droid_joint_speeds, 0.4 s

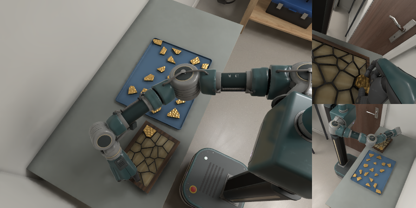R joints 74 -13 -87 50 111 -86 -93, 440 240 891, 0 0 -100, -89 45 0, 18, tips 17 23 107, 17 68 108, 6 45 63, -10 42 56, -22 42 51. Torso joints 711. Base. Camera 299 309 1759, 19 -38 -91, -89 -45 0

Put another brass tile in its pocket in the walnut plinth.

[-0.02, -0.01, -0.01, -0.03, -0.02, 0.01, -0.03, 0.97, 0.000, 0.000, 0.000, 0.000, 0.000, 0.000, 0.000, 0.000, 0.000, 0.000, 0.000, 0.000, 0.000, 0.000, 0.000, 0.000, 0.000, 0.000, 0.000]
